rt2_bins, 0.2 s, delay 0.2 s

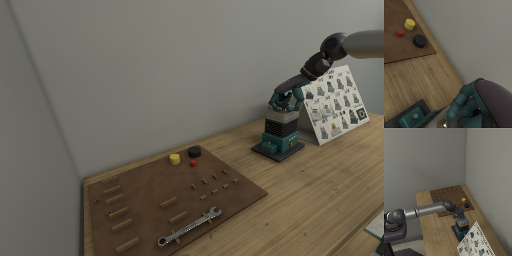R 589 -155 174, 1 -1 -100, 87 50 0, 7, tips 18 31 106, 18 61 107, 7 44 74, -10 40 66, -21 40 59. Base. Camera 184 428 417, 82 -42 -40, -49 -87 -9

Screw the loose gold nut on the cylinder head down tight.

0 124 133 128 128 128 128 233 128 128 128 128 128 128 128 128 128 128 128 128 128 128 128 128 128 128
